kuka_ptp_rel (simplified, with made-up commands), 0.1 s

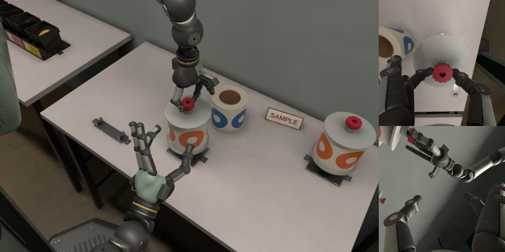R joints -36 27 -8 112 -11 48 -28, 388 -153 1110, 70 57 42, -66 31 68, 84, tips 0 -51 145, 23 99 133, 0 50 147, -23 102 129. L joints 108 3 -132 94 -47 15 -158, 513 19 1035, 0 -1 -100, -93 -37 1, 34, tips 0 28 145, 23 -85 143, 0 -24 146, -23 -79 145. Torso joints 915. Base. Camera 216 -582 1682, 30 59 -75, 90 -45 0

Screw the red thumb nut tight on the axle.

R: GRIP(84.3)
L: PTP_REL {A1 -0.08, A2 -0.05, A3 0.20, A4 -0.02, A5 -0.25, A6 -0.08, A7 0.80}
L: GRIP(21.0)
L: SET_thumb({thumb_x 0.0, thumb_y 5.1, thumb_z 1.0})
L: SET_middle({middle_x 0.0, middle_y -6.1, middle_z 1.0})
L: SET_ring({ring_x 0.0, ring_y -0.6, ring_z 1.1})
